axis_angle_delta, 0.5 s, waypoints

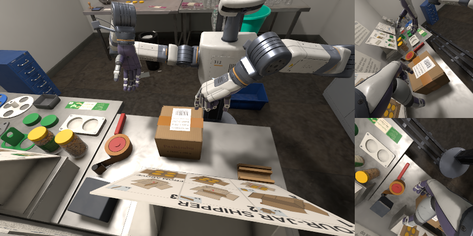R 446 -408 279, 87 0 -50, -49 -7 -87, 80, tips 15 -1 124, 21 94 125, 4 94 126, -13 95 122, -27 94 107. L 507 -78 249, 0 0 -100, -4 100 0, 54, tips 15 1 124, 15 -94 125, 7 -43 74, -10 -40 66, -21 -39 59. Base. Camera 882 -111 635, -63 -14 -76, -16 99 -5

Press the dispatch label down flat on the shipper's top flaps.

right position: 0.0 0.0 0.0; gripper: 8.0; thumb: 0.0 0.0 0.0; index: 0.0 0.0 0.0; middle: 0.0 0.0 0.0; ring: 0.0 -0.1 0.0; little: 0.0 0.2 0.0
left position: -1.2 5.2 4.0; rotation: 0.61 0.78 -0.17 0.3; gripper: 5.4; thumb: 0.0 0.0 0.0; index: 0.0 0.0 0.0; middle: 0.0 0.0 0.0; ring: 0.0 0.0 0.0; little: 0.0 0.0 0.0
base: 0.0 0.0 0.0
